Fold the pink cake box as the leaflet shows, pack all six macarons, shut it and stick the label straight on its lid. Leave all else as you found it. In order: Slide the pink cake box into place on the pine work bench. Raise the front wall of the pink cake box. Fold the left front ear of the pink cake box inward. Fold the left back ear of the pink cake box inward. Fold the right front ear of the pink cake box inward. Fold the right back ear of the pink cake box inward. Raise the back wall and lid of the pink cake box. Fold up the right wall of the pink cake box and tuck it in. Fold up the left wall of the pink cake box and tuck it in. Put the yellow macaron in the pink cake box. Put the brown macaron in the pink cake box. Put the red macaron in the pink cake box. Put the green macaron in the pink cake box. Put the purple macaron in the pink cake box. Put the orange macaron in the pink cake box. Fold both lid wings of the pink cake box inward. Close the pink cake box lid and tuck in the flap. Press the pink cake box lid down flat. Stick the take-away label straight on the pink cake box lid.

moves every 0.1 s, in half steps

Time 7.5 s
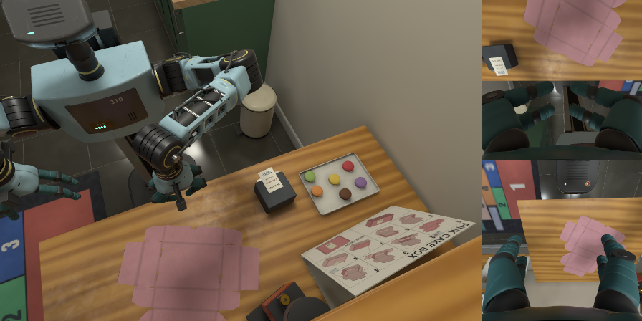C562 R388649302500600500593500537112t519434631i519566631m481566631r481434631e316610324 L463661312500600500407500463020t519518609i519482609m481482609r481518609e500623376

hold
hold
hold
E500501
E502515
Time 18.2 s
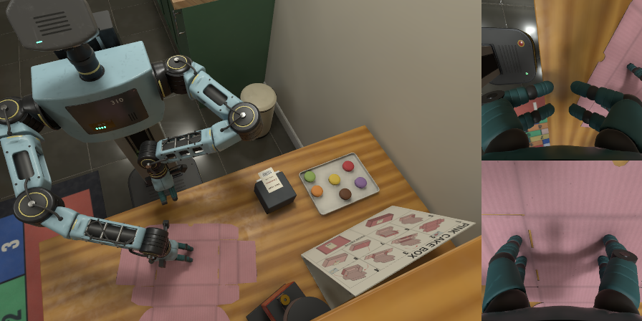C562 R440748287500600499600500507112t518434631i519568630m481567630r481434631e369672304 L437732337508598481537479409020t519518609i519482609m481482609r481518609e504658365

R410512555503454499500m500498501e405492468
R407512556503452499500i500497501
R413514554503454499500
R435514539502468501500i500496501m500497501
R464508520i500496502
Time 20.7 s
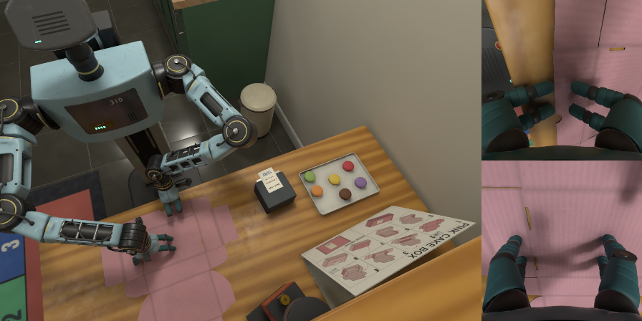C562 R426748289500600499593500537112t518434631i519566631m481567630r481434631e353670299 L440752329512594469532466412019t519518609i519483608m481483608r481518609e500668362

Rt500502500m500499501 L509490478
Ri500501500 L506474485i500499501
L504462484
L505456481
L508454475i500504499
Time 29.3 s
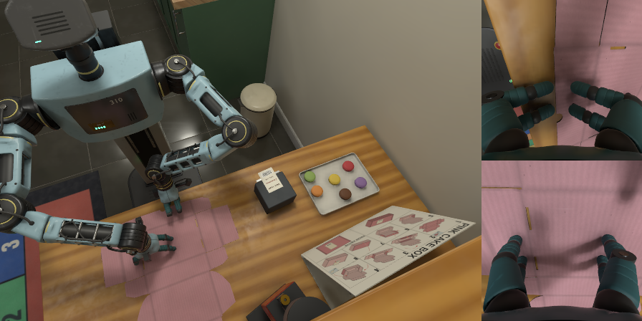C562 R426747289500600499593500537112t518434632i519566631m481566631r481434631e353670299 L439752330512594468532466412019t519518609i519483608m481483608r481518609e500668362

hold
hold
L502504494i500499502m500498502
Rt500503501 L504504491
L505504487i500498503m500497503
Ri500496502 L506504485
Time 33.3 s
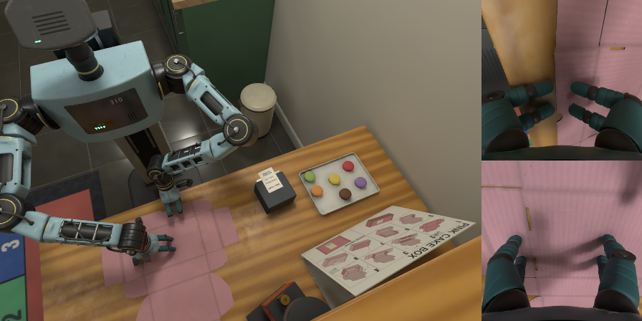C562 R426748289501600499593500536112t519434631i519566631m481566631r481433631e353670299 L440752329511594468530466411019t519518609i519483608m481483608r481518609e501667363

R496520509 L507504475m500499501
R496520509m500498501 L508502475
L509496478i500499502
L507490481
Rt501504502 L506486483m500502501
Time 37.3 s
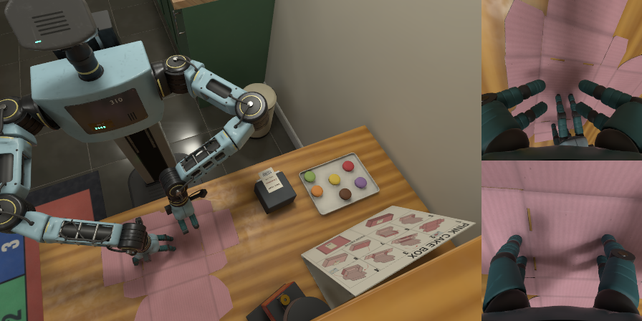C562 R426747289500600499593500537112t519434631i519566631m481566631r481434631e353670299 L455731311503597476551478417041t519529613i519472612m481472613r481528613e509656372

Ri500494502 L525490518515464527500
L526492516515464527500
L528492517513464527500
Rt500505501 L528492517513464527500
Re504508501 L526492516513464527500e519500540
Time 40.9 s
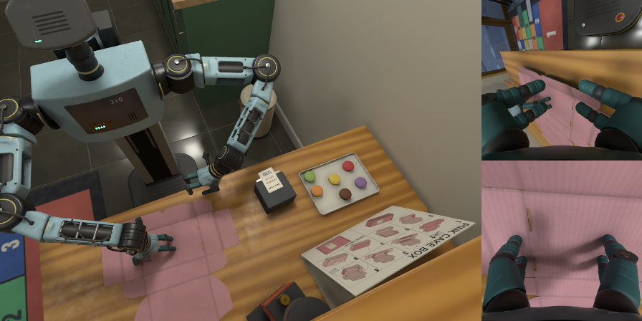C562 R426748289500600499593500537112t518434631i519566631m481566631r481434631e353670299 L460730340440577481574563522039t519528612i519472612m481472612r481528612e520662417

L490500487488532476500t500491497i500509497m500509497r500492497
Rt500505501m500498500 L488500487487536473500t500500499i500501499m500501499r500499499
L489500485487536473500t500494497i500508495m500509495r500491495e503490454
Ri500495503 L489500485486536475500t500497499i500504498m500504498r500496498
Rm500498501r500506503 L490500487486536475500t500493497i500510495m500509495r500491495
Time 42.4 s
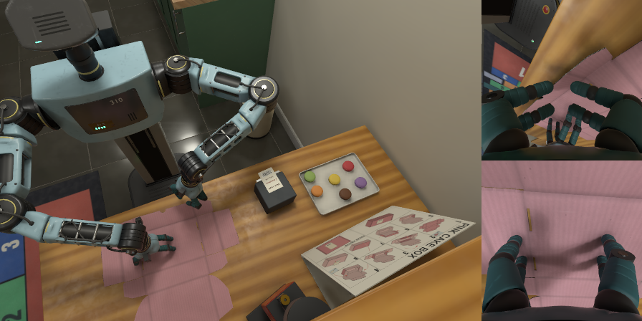C562 R426747289500600499593500537112t518434631i519566631m481566631r481434631e353670299 L453732332480597488582510444020t519518609i519482609m481482609r481518609e518660390

Rt501503502 L472514494486534475500
L472516496487536473500e479492445
L472516496487536473500
Rr500505501 L474516496486536475500
Rt500504501m500499501 L474516496486534475500
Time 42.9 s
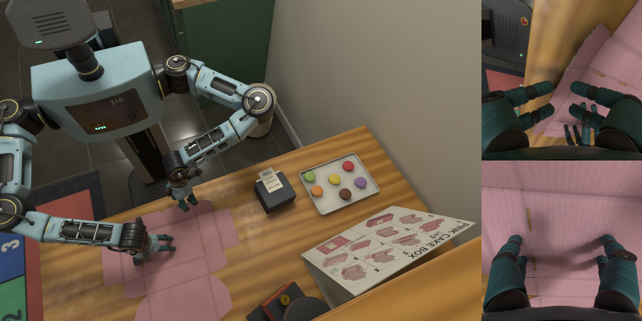C562 R426747289500600499593500537112t519434632i519566631m481566631r481434631e353670299 L448735331494598482564489424020t519518609i519482609m481482609r481518609e513659379

L474516496486534475500
L474516496487536473500
L472516496487536473500
L475520493488534476500
L484540481488528480500
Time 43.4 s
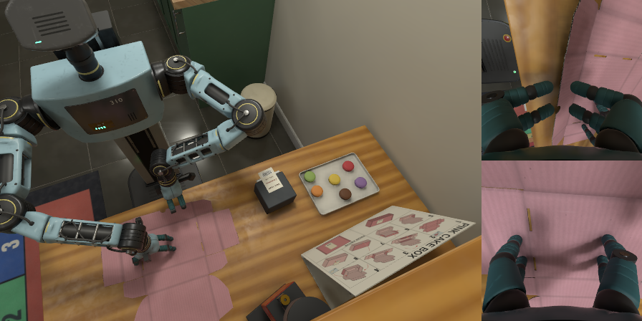C562 R426748289500600499593500537112t519434631i519566631m481566631r481434631e353670299 L443739329507596472539472412020t519518609i519482609m481482609r481518609e506659368

Rt500503501 L495560468492520486500
L504558461495512492500
Rr500504502 L510540459
L512508464
L510482469
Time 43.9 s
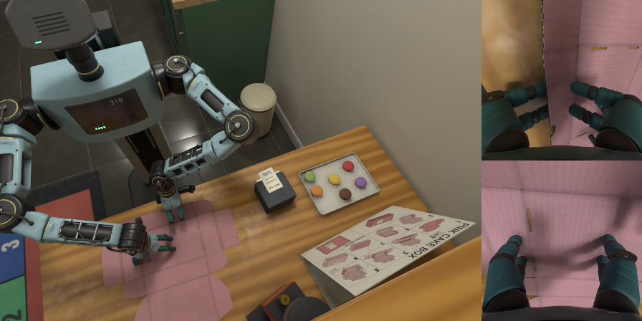C562 R426748289500600499593500537112t519434631i519566631m481566631r481434631e353670299 L443748322511594468528466410020t519518609i519482609m481482609r481518609e502663363

Rm500498500 L514468469
L520464465
Ri500496502 L528470460
L534478457i500501499
L533490453
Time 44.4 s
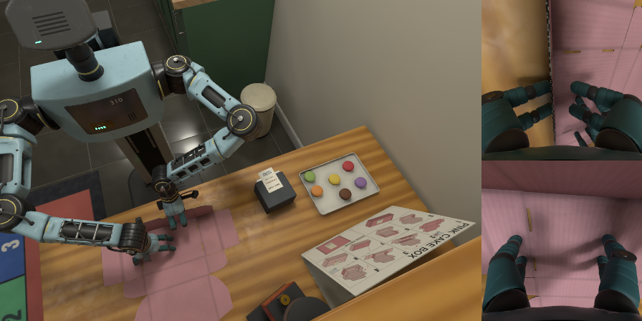C562 R426748289500600499593500537112t519434631i519566631m481566631r481434631e353670299 L448742314510594468528466410021t519518609i519481610m481481610r481518609e504659365

L530500451m500502499
Rm500498501 L522512453i500502499e491500490
L517520462
Ri500495502 L512524468i500502499m500502499
L509524478
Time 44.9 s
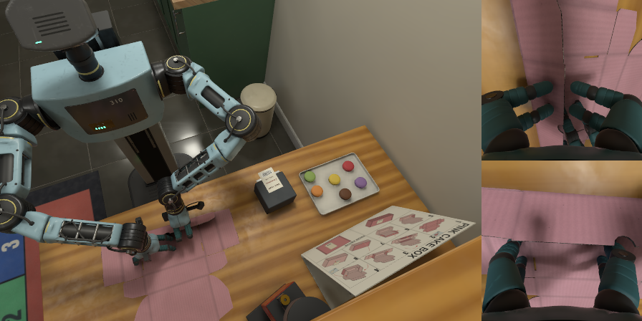C562 R426748289500600499593500537112t519434631i519566631m481566631r481434631e353671299 L453744305510594468528466410020t519518609i519482609m481481609r481518609e503660363

L505518487m500502499
L504512491m500502500
Li500501501m500502501
Li500501502
Lm500502502
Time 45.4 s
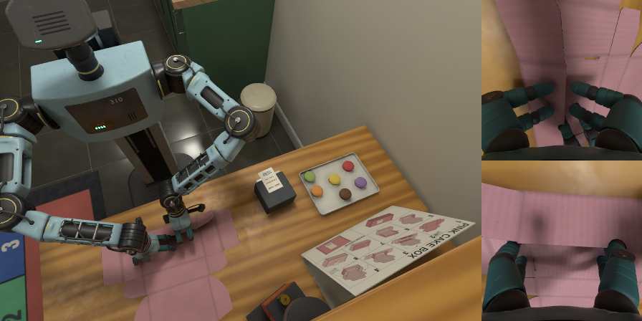C562 R426747289500600499593500536112t518434631i519566631m481566631r481434631e353671299 L453745305510594468528466410019t519518609i519483607m481482607r481518609e502660363

Rt500503501 Li500500503m500502503
hold
Li500500503m500501503
Rm500499501
Rt500502501 L500486500i500499503m500501503
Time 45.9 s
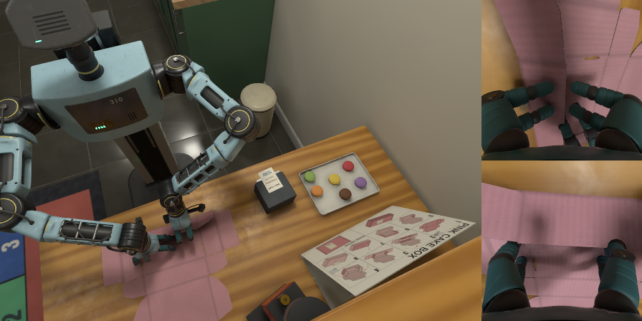C562 R426747289501600499593500536112t518434631i519566631m481566631r481434631e353671299 L453745305510594468528466410019t519518609i519483608m481482608r481518609e502660363

L498444512500498500500
L498420521502492505500t500509503i500488505m500491505r500510503
L504422527506482513500t500511504m500487505r500511504
Rt500503501 L515446527512472520500i500491502m500486504
L521470523515466523500m500490502
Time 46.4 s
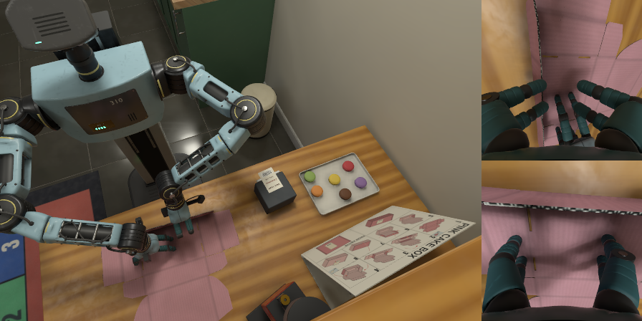C562 R426747289501600499593500536112t519434631i519566631m481566631r481434631e353671299 L454733308507595471538470412039t519528613i519472614m481471615r481527612e507655368

L524484520516464525500i500499499m500498499
L525488518515464527500m500502498
L526490516513464527500m500503498
Ri500496501 L528492517514464525500
L527492519514464525500m500501499e519502535
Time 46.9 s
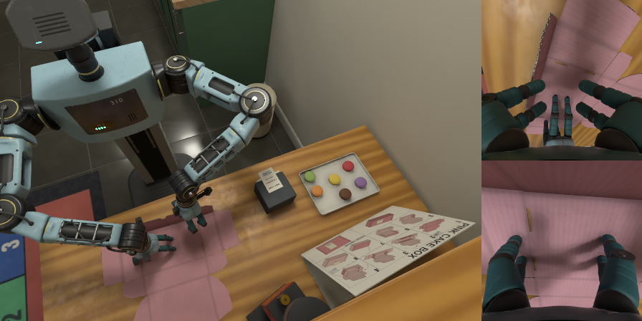C562 R426747289501600499593500536112t519434631i519566631m481566631r481434631e353670299 L459730312495598481564489424041t519529613i519471613m481471614r481529613e512656377

L525492518515464527500e521500540
L526490516515464527500
L526492516515464527500
L525492518514464525500
L519494522514464525500
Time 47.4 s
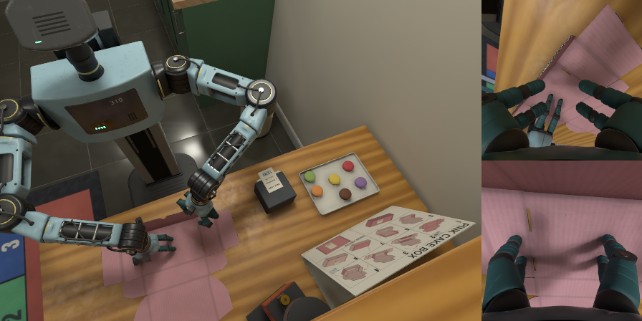C562 R426748289501600499593500536112t519434631i519566631m481566631r481434631e353670299 L464728316479597488582511444041t519529613i519472613m481471613r481529613e516657385

Ri500496502 L511498528514464525500
L500500532515464527500
L494502536515464527500
L492502538515464527500
Rt500503502 L492504538514464525500
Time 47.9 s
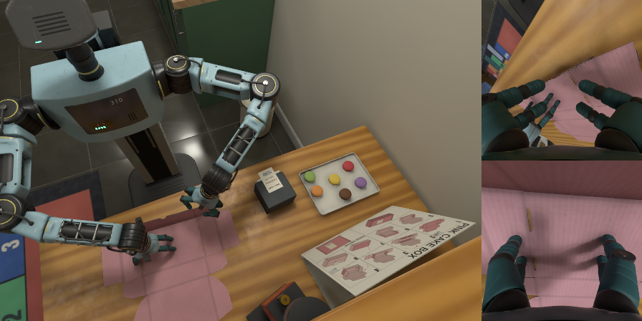C562 R426748289501600499593500536112t519434631i519566631m481566631r481434631e353670299 L465728323464593490590532470041t519529613i519472613m481471613r481529613e519659395

Rm500499500 L492504538513464527500
L492504538513464527500
R496514505m500499500 L490504537515464527500
Rr500505502 L490504537515464527500
Rm500499500 L489504539516464525500
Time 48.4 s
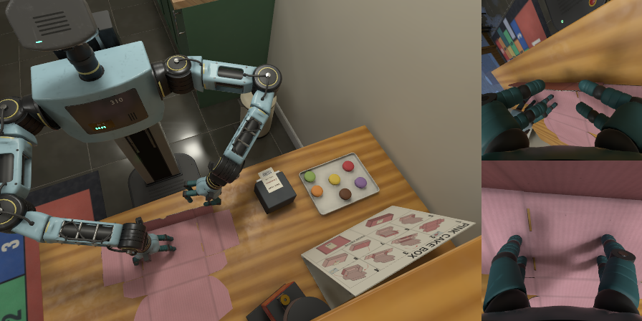C562 R426747289500600499593500536112t519434632i519566631m481566631r481434631e353670299 L463729331449585487586551499041t519529613i519472613m481471613r481529613e520661406

Ri500497501 L491504539514464525500
Rt501503501 L491504539513464527500
L491502533511470521500
L495500519508482514500
Rt500503500
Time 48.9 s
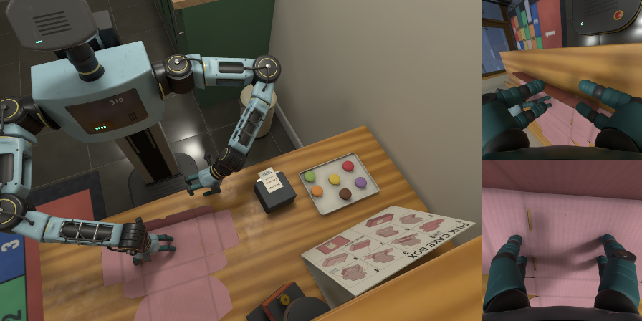C562 R426747289500600499593500536112t519434631i519566631m481566631r481434631e353670299 L461729339439577480574564523041t519529613i519472613m481471613r481529613e520662417

L497500501
Rm500499501
hold
L499506497
R497514503 L501540485500502500500
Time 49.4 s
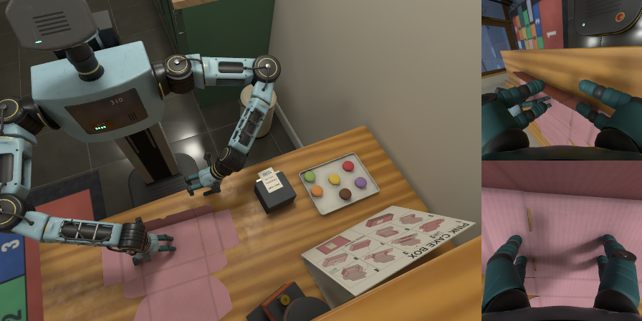C562 R426748289500600499593500536112t519434631i519566631m481566631r481434631e353670299 L461729339439577480573564523041t519529613i519472613m481471613r481529613e520662417

R496514500 L507570466e502514441
R496514499 L514564430
Rt500502502 L518538398
L506514380
L487504377
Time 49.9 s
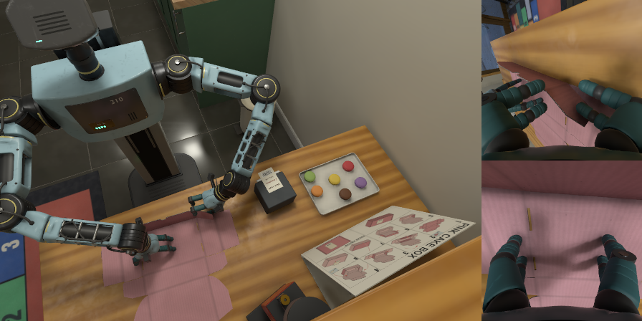C562 R426747289500600499593500537112t519434631i519566631m481566631r481434631e353670299 L464740321438576482573565523041t519529613i519472613m481471613r481529613e519666400

Rm500498501 L468498393498500499500
Ri500496502 L453498415e472508416
L439498442e475500432
L426498465
Rt499502500 L421498489
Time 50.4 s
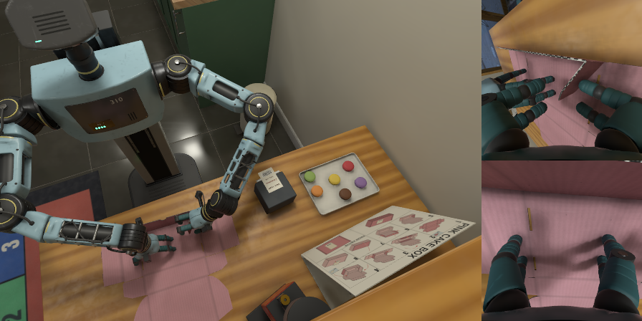C562 R426747289500600500593500537112t519434632i519566631m481566631r481434631e353670299 L452739307438576482573564522041t519529613i519472613m481471613r481529613e514668382

Rr500504501 L422498506
L444500511
Ri500495501 L474496505
L518474492501500496500
Rm500497501r500503502 L555448480503500493500t500496497i500503497m500503497r500497497
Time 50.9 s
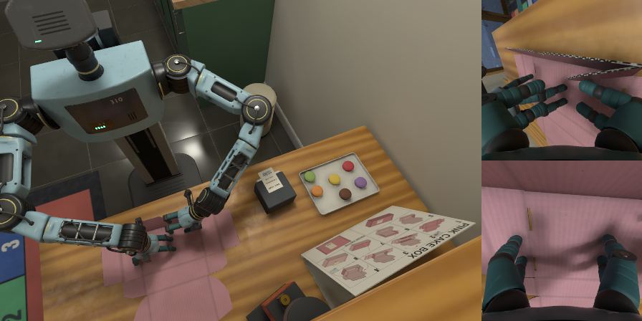C562 R425748289500600500593500536112t518434631i519566631m481567631r481434631e353670299 L446737307439577482574563523041t519529613i519472613m481471613r481529613e513667379

L581434473503500486500t500491496i500509496m500509496r500491496e509462510
L593440471505500482500t500491497i500509497m500509497e507460509
Rt500502501 L598466463505500482500t500500499i500501499m500501499r500499499e500474496
Rr500504501 L602492452506500485500t500495496i500509495m500509495r500492495e489492474
Ri500496502 L604514442505500487500t500497498i500504498m500504498r500496498e481506465
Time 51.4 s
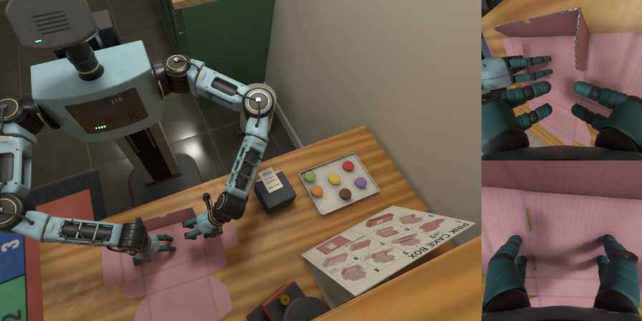C562 R426748289500600499593500537112t519434631i519566631m481566631r481434631e353670299 L467729300448584484580555524022t519520608i519481608m481481608r481519608e514661380

L601526438505500487500t500492497i500510495m500510495r500490495e473512453
L588548438505500482500t500491496i500512493m500512493r500488493e462522438
L571568437507500477500t500500501i500501501m500501501r500499501e448526430
Ri500495502 L556586438507500471500t500504502i500494504m500494504r500505504
L541594443507500471500t500505503
